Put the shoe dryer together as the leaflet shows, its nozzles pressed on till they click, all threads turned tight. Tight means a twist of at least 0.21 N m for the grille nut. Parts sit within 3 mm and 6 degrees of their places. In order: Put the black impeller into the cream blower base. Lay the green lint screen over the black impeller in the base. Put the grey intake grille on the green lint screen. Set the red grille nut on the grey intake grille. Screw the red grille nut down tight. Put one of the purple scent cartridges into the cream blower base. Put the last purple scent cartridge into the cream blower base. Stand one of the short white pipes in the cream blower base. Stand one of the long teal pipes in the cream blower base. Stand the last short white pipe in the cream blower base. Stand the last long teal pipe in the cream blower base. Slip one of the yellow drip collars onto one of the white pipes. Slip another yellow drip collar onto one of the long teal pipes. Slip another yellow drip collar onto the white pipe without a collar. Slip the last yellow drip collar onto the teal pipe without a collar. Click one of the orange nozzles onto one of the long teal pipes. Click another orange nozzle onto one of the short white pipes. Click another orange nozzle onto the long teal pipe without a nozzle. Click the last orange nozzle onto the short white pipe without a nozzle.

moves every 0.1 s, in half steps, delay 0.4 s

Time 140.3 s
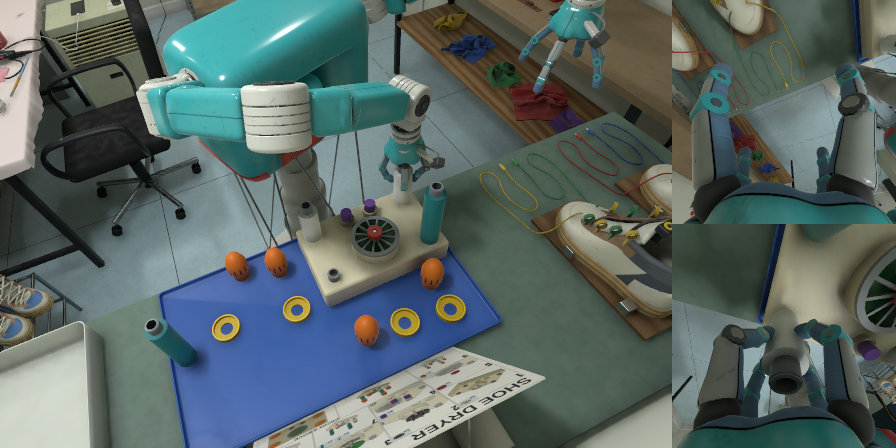C553 R523674411501600500400501508032t500478622i524500622m500524622r478500622e470593368 L596623425500600500428500431126t500573623i573500623m500427623r427500623e583597491

Rm503459469
Rm503459470
Rt500518491i473500486m502474487r525500487
R499500502t500502499i497500499m500497499r503500499
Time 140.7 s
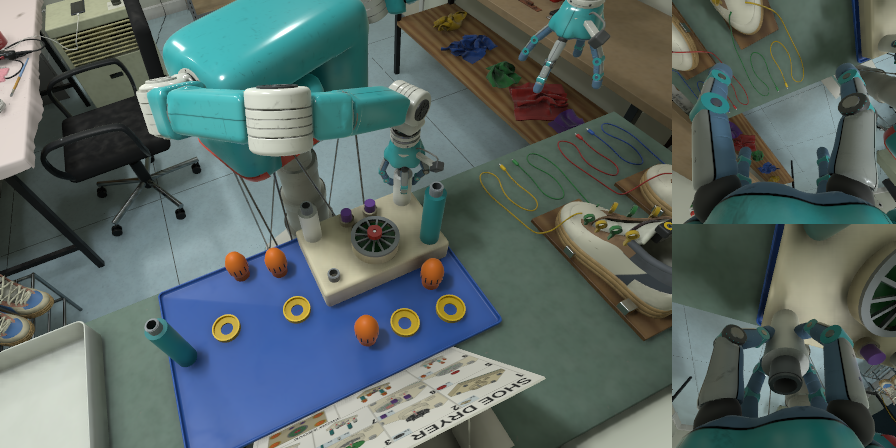C553 R523677411501600500400501508032t500478622i524500622m500524622r478500622e471594368 L596622425500600500428500431126t500573623i573500623m500427623r427500623e583596491

Rt500499500i501500500m500501500r499500500
R499500502t500498500i502500500m500502500r498500500
Rt500497500i502500500m500503500r497500500
Rt500493500i506500500m500506500r493500500
R499484502t500487500i512500500m500512500r487500500
R499454502i510500500m500509500
R493426496
R483408489r497500500
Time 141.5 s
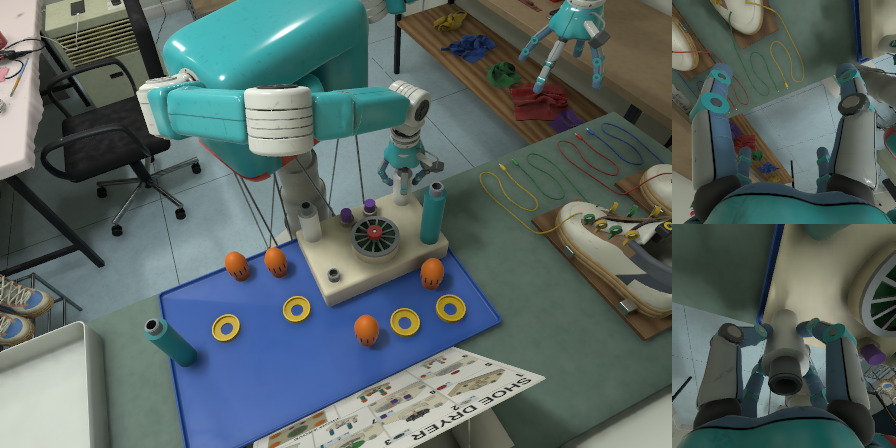C553 R523677411501600500400501508040t500474622i527500623m500528623r474500623e471594368 L596623425500600500428500431126t500573623i573500623m500427623r427500623e583597491

R468408479
R448418465
R431436454
R420458446t500500501
